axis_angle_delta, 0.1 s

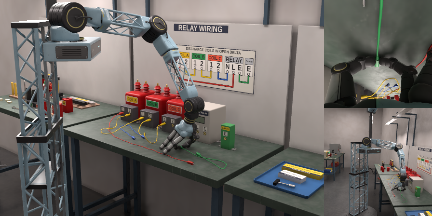R 589 212 4, -23 27 -94, -85 -52 6, 6, tips 0 -18 156, 30 126 155, 0 12 160, -30 106 172. Base. Camera 459 -1898 763, 1 97 -24, 100 -1 0

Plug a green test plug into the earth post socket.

position: -0.1 -0.1 -0.4; rotation: 0.89 -0.44 0.07 0.7; gripper: 0.0; thumb: 0.0 2.1 -1.2; index: 0.0 -0.6 0.6; middle: 0.0 -3.3 -2.6; ring: 0.0 0.2 -0.2
base: 0.0 0.0 0.0
